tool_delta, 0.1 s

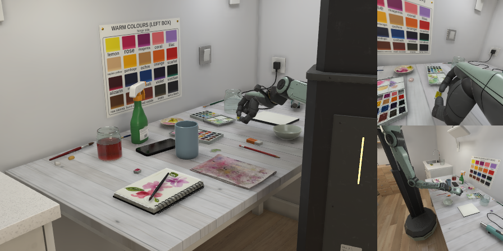R 190 501 1617, -54 83 12, -13 -22 97, 6, tips 22 37 129, 24 71 131, 8 53 80, -13 50 71. Base. Camera 557, -1 31 95, 100 2 0

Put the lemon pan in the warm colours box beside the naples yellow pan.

R528493510502513489494t501504499i501496498m500500500r500500500 B500500500
